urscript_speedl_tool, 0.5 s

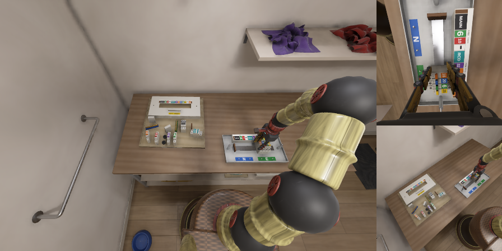R 456 858 410, 0 100 0, -1 0 100, 44. Base. Camera 1759, 0 84 54, 100 0 0

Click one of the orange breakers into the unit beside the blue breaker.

speedl(in_tool([0.001, -0.001, -0.002, 0.00, 0.00, 0.01]), a=5)
rq_move(147)
set_base([0.000, 0.000, 0.000])
